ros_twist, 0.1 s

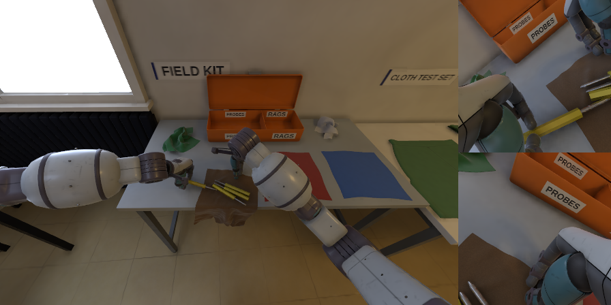R 661 -34 842, -23 3 -97, 96 -12 -24, 4, tips 21 45 153, 30 68 154, 6 71 155. L 622 186 839, -1 0 -100, -98 22 1, 1, tips 25 -42 133, 27 -70 136, 8 -55 79. Base. Head 0 45. Camera 195 0 1447, 71 0 -71, 0 -100 0

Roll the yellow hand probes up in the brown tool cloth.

right_twist: {linear: {x: 0.032, y: 0.006, z: 0.003}, angular: {x: 0.00, y: 0.00, z: 0.06}}
right_gripper: {position: 0.006}
right_thumb: {thumb_x: 0.000, thumb_y: 0.000, thumb_z: 0.000}
right_index: {index_x: 0.000, index_y: 0.000, index_z: 0.000}
right_middle: {middle_x: 0.000, middle_y: 0.000, middle_z: 0.000}
left_twist: {linear: {x: 0.000, y: 0.000, z: 0.000}, angular: {x: 0.00, y: 0.00, z: 0.00}}
left_gripper: {position: 0.000}
left_thumb: {thumb_x: 0.000, thumb_y: 0.000, thumb_z: 0.000}
left_index: {index_x: 0.000, index_y: 0.000, index_z: 0.000}
left_middle: {middle_x: 0.000, middle_y: 0.000, middle_z: 0.000}
cmd_vel: {linear: {x: 0.000, y: 0.000}, angular: {z: 0.00}}
head: {pan: 0.00, tilt: 0.00}
